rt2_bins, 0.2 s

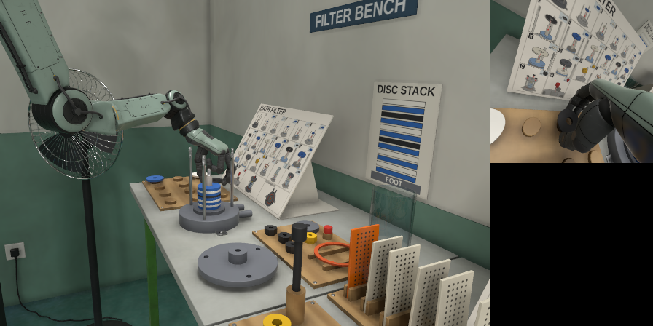R 417 451 36, 0 0 -100, 100 -1 0, 49, tips 20 22 148, 31 90 150, 8 90 150, -14 49 77. Base. Camera 657 -651 353, -13 97 -23, 99 13 1

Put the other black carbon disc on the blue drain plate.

0 131 112 154 128 128 128 181 128 128 128 128 127 128 128 128 128 128 128 127 128 128 128
